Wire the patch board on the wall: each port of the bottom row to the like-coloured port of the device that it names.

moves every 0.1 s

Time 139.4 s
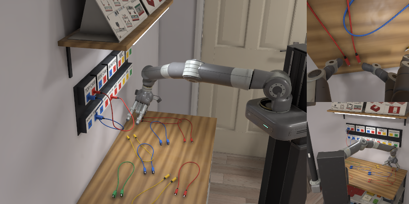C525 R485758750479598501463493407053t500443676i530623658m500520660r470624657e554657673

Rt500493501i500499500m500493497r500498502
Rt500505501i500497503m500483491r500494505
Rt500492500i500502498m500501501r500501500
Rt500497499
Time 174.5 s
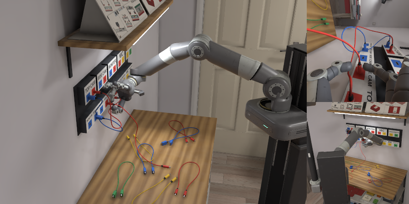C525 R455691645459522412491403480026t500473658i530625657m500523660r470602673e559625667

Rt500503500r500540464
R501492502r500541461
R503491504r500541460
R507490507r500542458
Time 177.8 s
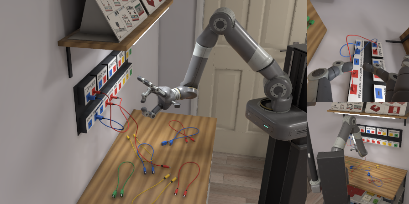C525 R491687636418505444497400496023t500476658i530625657m500522660r470625657e579592654

R481500466497510502500
R478501473498508502500
R475501480499505502500
R473501485
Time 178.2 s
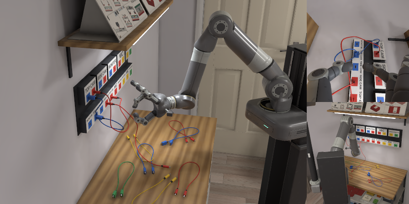C525 R480687622410500456500400499023t500476658i530625657m500522660r470625657e575594647

R472502490
R472502491
R471502491
R472502491
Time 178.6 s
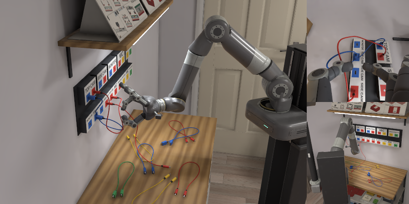C525 R468688618410500456500400499023t500476658i530625657m500522660r470625657e571599644

R473502491e491510489
R476502493
R480501493
R487501497
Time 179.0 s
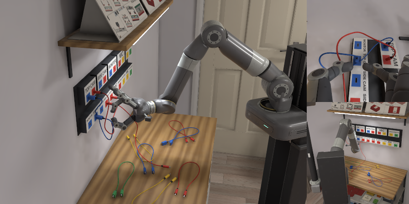C525 R457689614410500456500400499023t500476658i530625657m500522660r470625657e567603641

R494500498
R498500499
Rt500499501
hold
hold
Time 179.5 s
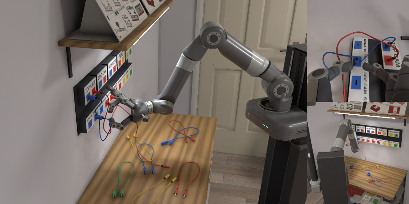C525 R455689614410500456500400499024t500475658i530625657m500522660r470625657e567604640

R500498500498501500500
R500496500495502500500
R501491501489504501500
R501486502483506501500
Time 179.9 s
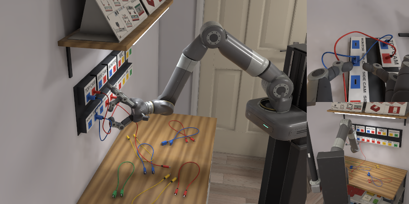C525 R455687614409496459501400508024t500475658i530625657m500522660r470625657e567604642

R500482503479507502500
R500480502476508503500
R500482500475507504500
R499483498475506504500t500500499
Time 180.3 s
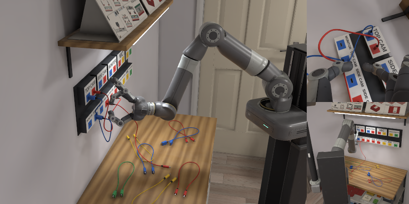C525 R455679615405481474506409541024t500475658i530625657m500522660r470625657e566605647

R496488493477505503500
R494493487478505502500
R492499484480505500500
R491503482481504500500
